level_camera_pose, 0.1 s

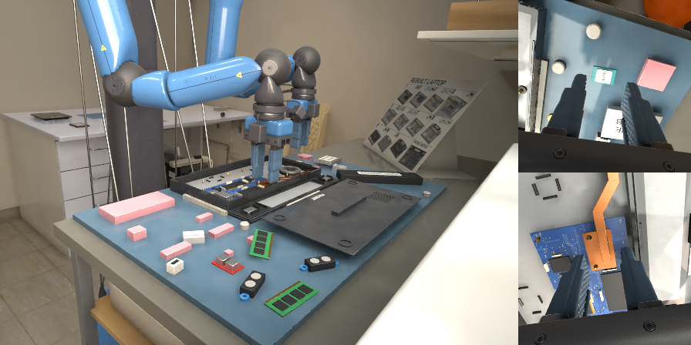R 26 228 725, 0 100 0, 76 0 -65, 34. L 126 208 977, 0 100 0, 57 0 82, 38. Base. Camera 277, 2 30 95, 100 -5 0
R507557431500600500576500435034 L531552494500600500557500582038 B500500500

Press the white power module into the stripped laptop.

R503554422500600500578500437034
